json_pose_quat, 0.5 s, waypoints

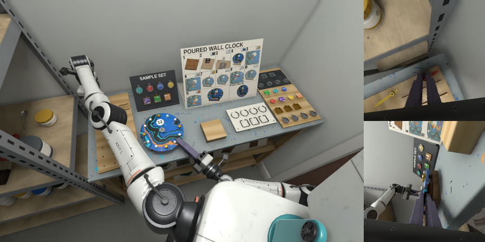R 336 309 42, 39 92 0, 0 0 -100, 6. L 374 790 29, -6 16 -98, 92 38 0, 10. Base. Camera 23 207 744, 51 16 -85, 36 -93 4
{"right": {"position": [0.336, 0.309, 0.042], "rotation": [0.693, -0.693, 0.140, -0.141], "gripper": 0.006}, "left": {"position": [0.374, 0.790, 0.029], "rotation": [0.073, -0.554, -0.827, -0.050], "gripper": 0.010}, "base": [0.000, 0.000, 0.000]}

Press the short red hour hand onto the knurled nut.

{"right": {"rotation": [0.693, -0.693, 0.140, -0.142], "gripper": 0.000}, "left": {"position": [0.375, 0.774, 0.049], "rotation": [0.069, -0.585, -0.807, -0.050], "gripper": 0.000}}
